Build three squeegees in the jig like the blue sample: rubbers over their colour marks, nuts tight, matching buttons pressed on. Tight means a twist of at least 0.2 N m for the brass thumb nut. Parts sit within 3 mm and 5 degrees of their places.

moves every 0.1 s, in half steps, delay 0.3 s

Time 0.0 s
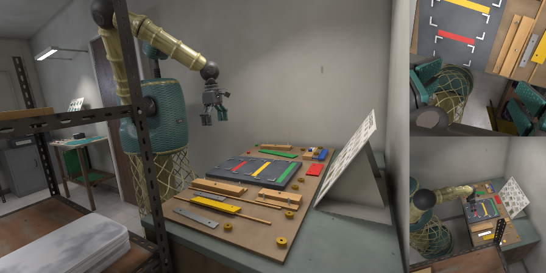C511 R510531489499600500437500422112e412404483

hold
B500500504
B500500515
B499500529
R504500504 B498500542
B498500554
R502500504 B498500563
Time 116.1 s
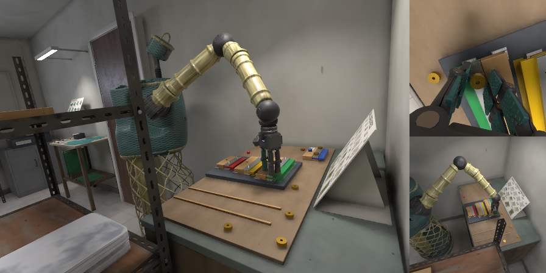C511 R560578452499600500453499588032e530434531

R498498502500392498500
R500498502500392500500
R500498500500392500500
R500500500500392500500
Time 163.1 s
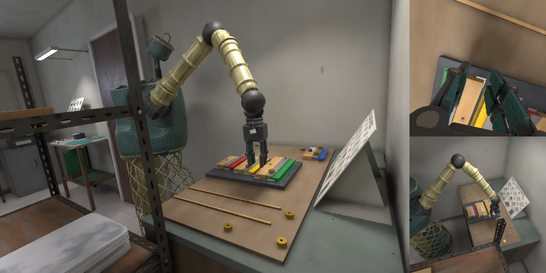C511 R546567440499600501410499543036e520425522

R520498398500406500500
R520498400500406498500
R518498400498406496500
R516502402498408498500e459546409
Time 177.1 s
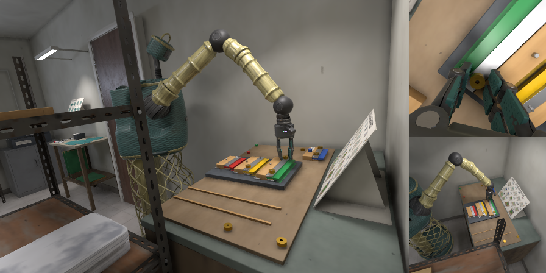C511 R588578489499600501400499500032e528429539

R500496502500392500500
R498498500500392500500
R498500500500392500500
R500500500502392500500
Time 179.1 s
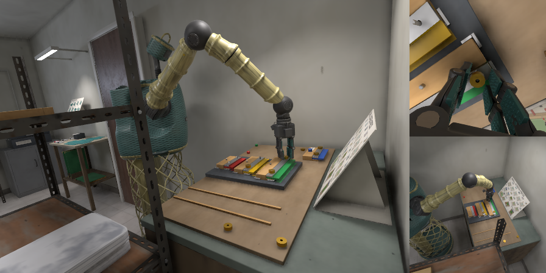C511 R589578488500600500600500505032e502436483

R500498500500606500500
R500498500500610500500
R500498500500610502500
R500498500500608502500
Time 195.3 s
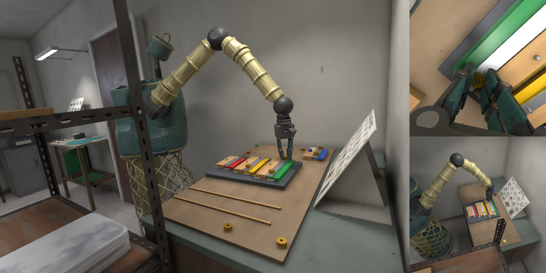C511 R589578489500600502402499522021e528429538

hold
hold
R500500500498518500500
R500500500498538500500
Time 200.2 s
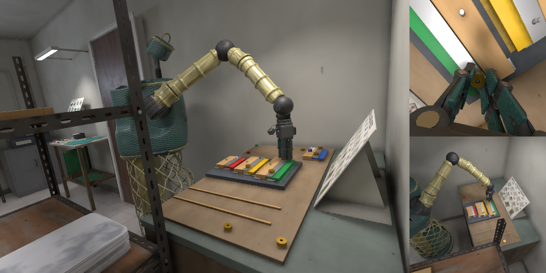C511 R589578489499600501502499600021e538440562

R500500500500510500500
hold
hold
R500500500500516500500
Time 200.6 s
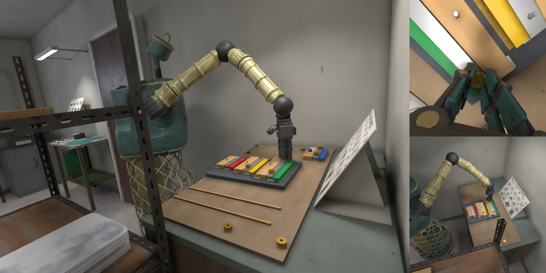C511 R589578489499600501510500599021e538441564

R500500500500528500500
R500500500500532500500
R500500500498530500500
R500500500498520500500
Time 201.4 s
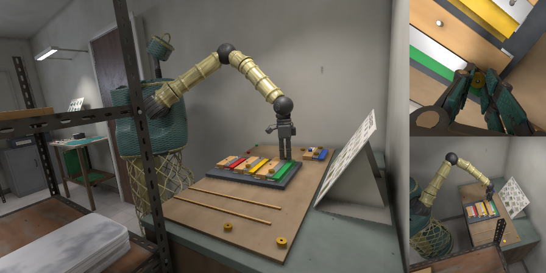C511 R589578489499600500534500594021e540443567

hold
hold
R498494500
R498478502
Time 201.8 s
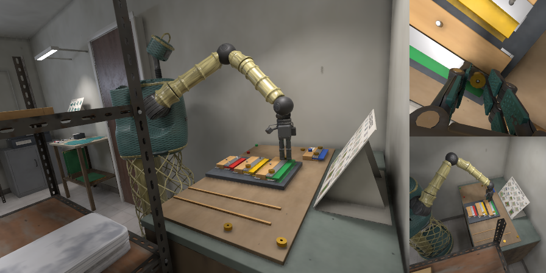C511 R589579489499600500535500594035e540444567

R502458506500494500500
R516448523500472500500e476460504
R532450544500448500500e469448492
R545468561500428500500
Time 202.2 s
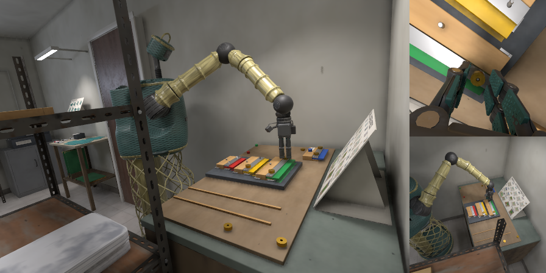C511 R589572490499600500530500595035e538441569

R552488572500414500500
R556500578502408500500
R558500578502408500500
R556500576500408500500
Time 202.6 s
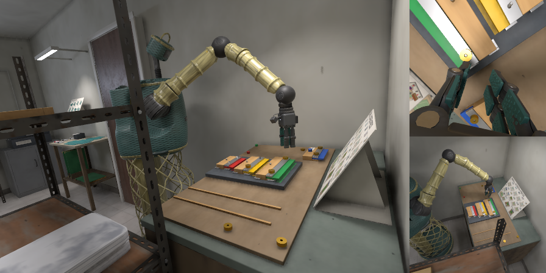C511 R598567501499600500482500598035e533433568

R554500576500408498500
R556500578502406498500
R556498578502406500500
R556498576500408500500
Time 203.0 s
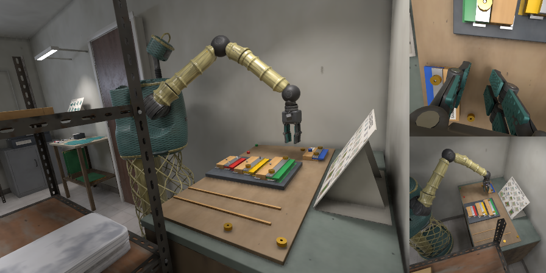C511 R611567518499600500422500563035e533432567

R556500578500408500500
R554500578502408500500
R554504574502410498500
R545524561502424498500
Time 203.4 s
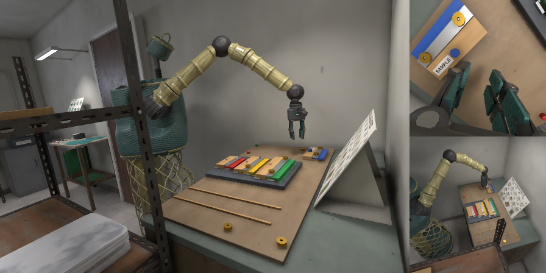C511 R624567535499600500400499496035e534434565

R534548547500444500500
R520552526500470500500
R507542509502490498500
R498522498
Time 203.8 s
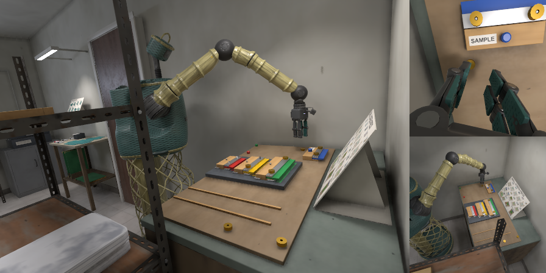C511 R634572548499600500419499442035e539442562

hold
hold
hold
R504514502
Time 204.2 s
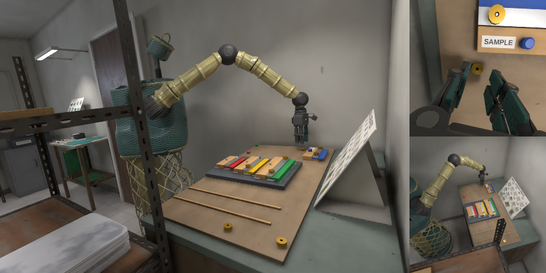C511 R635578549500600501421500438035e541445561

R506530502498502500500
R506542502
R504544502
R500536500
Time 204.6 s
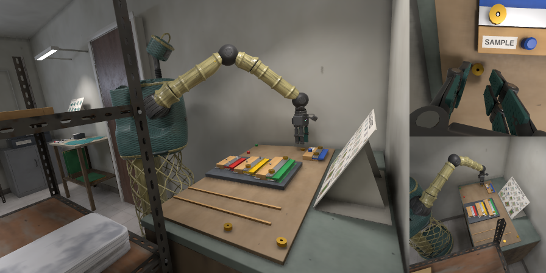C511 R635581549500600500421500439035e542448562

R498526500
R500512500
hold
hold
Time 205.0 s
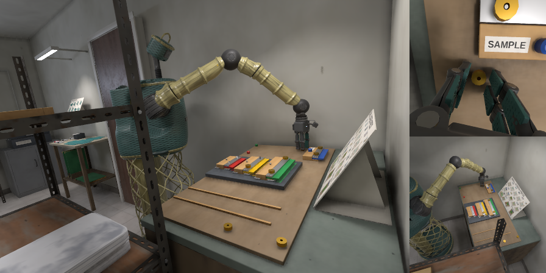C511 R636589549500600500421500439035e545453562

hold
R498500500500500500465
hold
hold
hold
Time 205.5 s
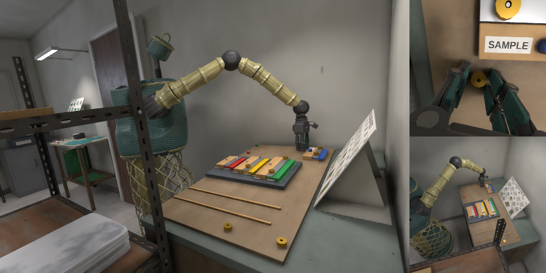C511 R636590549500600500421500439034e545454562

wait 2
R500486500
R500466500
R498436500500498500500
R494408498500494502500
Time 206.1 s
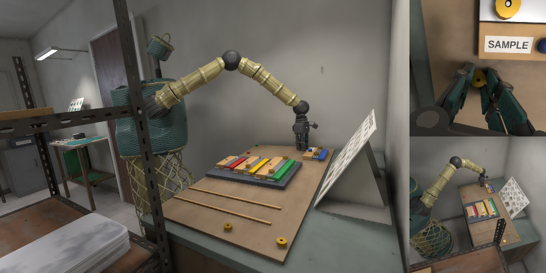C511 R636590549500600500421500439023e545453562

R475404484500476502500
R443422460500444500500
R415452445500420500500
R405480435500408502500
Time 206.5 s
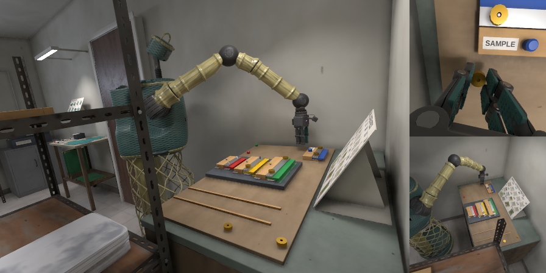C511 R635574549500600500424500435023e539441561

R403498436500404502500
R401502436500402502500
R398500434500402502500
R400498434500402502500
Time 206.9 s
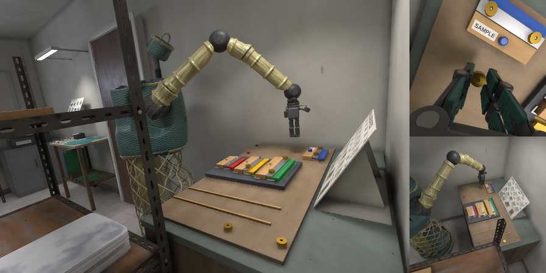C511 R616566537500600500475500403023e526425541

R400500434500402502500
R400502434500402500500
R400502434500402500500
R400500434498402500500
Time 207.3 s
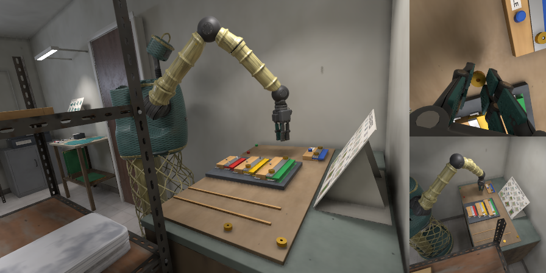C511 R594566523500600501548500412023e510418515

R407506437498408502500e415512390
R417518446498418502500e426524402
R441532461500442502500
R470540480500470502500
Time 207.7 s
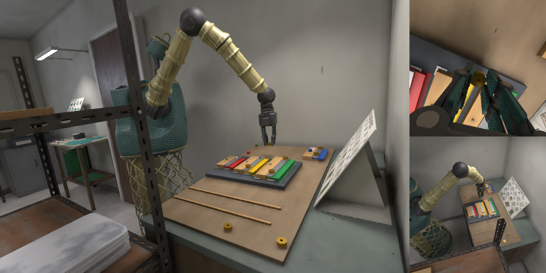C511 R572566508501600501595499468023e491418490

R492532495498490500500
R500514502
hold
R498498500
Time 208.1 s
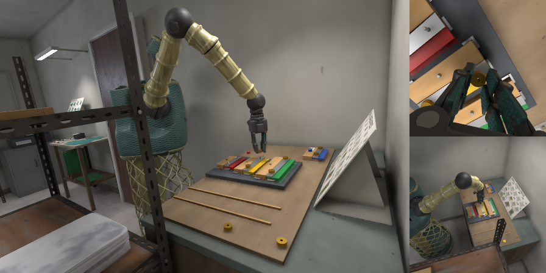C511 R561573501500600501600500505023e486423481

hold
hold
hold
R500498504
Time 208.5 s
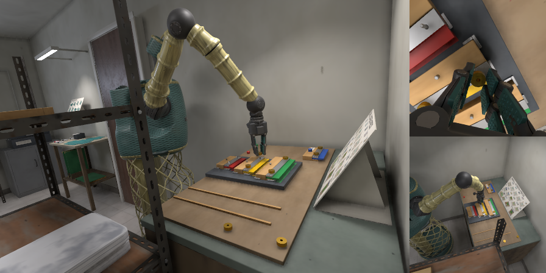C511 R561574501500600501600500505023e486423481

hold
R502500502
hold
hold
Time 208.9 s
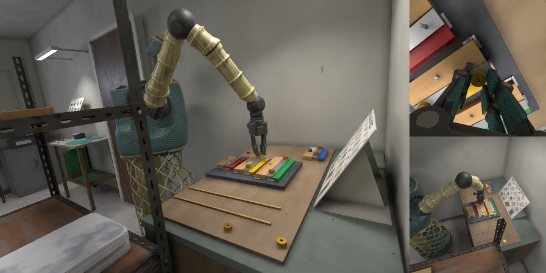C511 R561574502500600501600500505023e487423481

R498500496
R498502494
R500502496
hold
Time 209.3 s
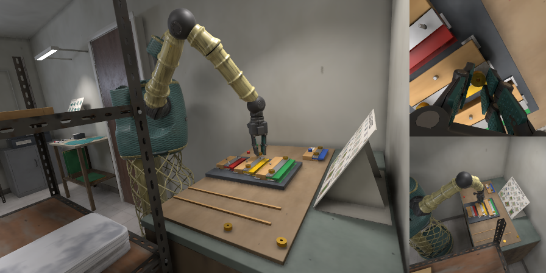C511 R562574502500600501600500505023e487423481

hold
hold
hold
hold
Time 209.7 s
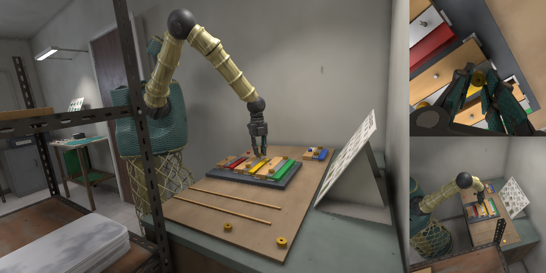C511 R561574501500600501600500505023e487424481

R498498500
hold
hold
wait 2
R500500500
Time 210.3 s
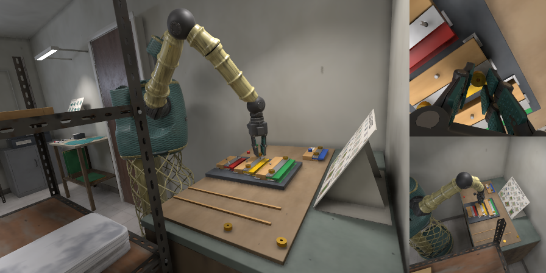C511 R561574501500600501600500505023e486424481

R500502502
R500504502
R500504502
R500504500
R498506500
R498508500
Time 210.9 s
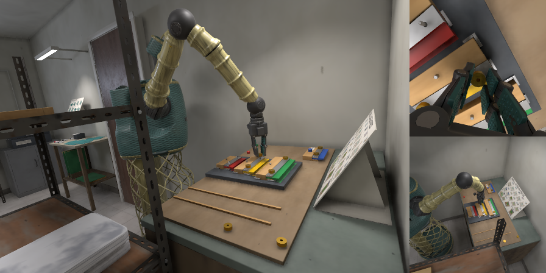C511 R561575501500600501600500505023e487424481

R500508502
R500508502
hold
R500500500
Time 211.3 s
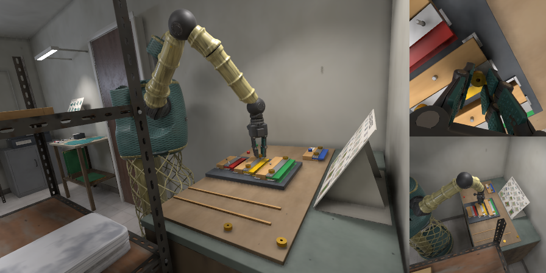C511 R561577501500600501600500505023e488425481

hold
hold
R498500500500546502500
R498500500500592502500
R498500500498608502500
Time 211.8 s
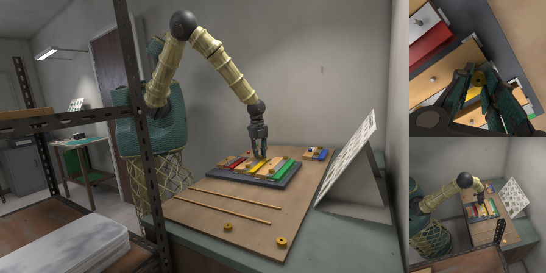C511 R561578501500600501600500505023e489425481

R500500500498610502500
R500500500500610502500
R500500500500608502500
R498500500500608502500
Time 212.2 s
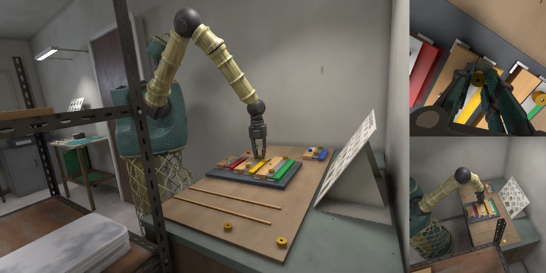C511 R561578501500600501582501443023e496418495

R500500500498608502500
R500500500498608502500
R500500500498608502500
R500500498498608500500
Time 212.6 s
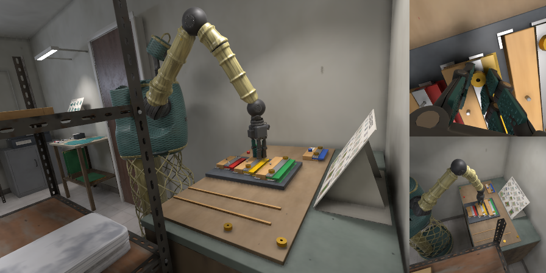C511 R561578501500600502513502401023e503414510

R500500498498610500500
R500500498498610500500e527502562
R500500496500608500500
R498500496500608500500
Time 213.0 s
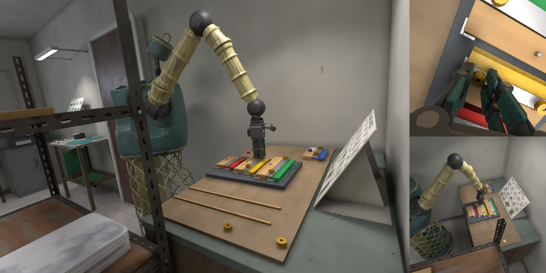C511 R561578502500600501436501424023e510413526

R498500496498608502500
R498500496498608502500
R498500496498610502500
R496500494498610502500
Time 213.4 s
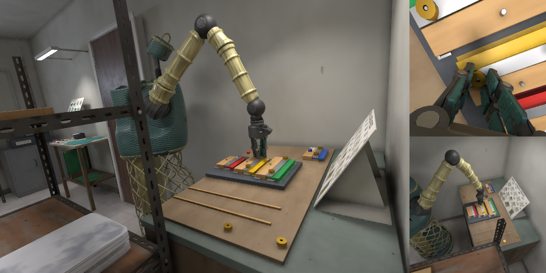C511 R561578502500600501400500496023e516414538

R496500494498608502500
R496500496498608502500
R496500496498608502500
R496500496498608502500
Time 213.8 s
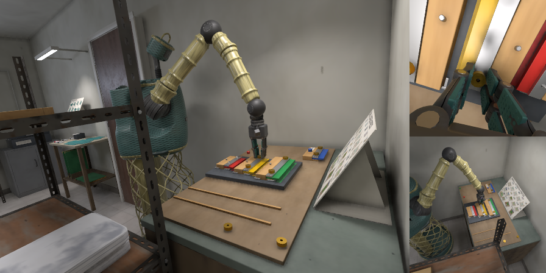C511 R562578502500600501430499572023e523419555

R496500496500610502500
R496500496500610502500
R496500496498600502500
R496500498498562502500
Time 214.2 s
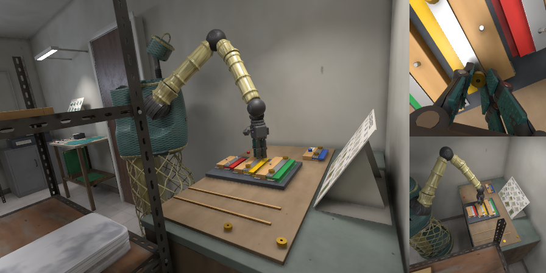C511 R562578501500600501506499600023e529427571

R496500498
hold
R498500498500500502500
R498500498
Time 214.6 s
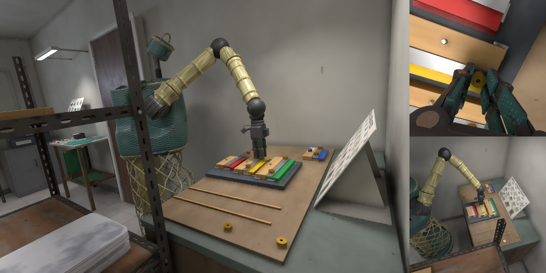C511 R562578501500600501560499580023e532433579

hold
R496500498500492500510
R496500498500452500509
R496500498500410500500e485468457
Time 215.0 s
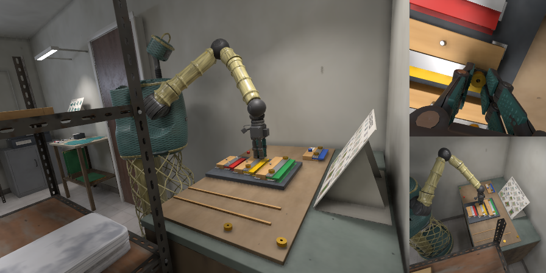C511 R562578501500600501561500579023e533433580

R498498500500394500500
R498498502500392500500
R500498502500390500500
R498500500500390500500
